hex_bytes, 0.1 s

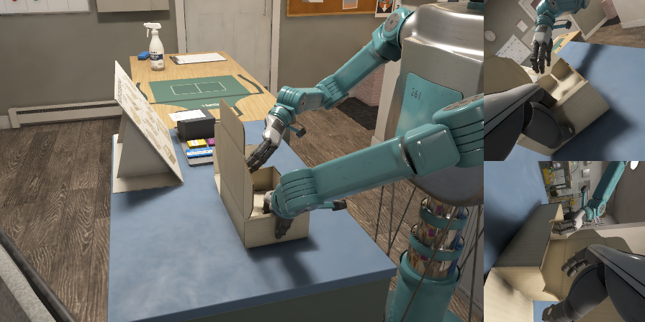R 22 491 960, -66 73 -18, 1 -23 -97, 70, tips 15 4 125, 21 89 126, 4 89 125. L 76 547 743, -4 99 13, 32 14 -94, 3, tips 15 -37 123, 19 -55 125, 4 -57 125. Base. Camera 1430, 0 45 89, 100 0 0

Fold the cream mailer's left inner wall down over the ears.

8068207C98228778D1463800800800800800800800800800800800800800800800FFF800800800800800800800800800800800800
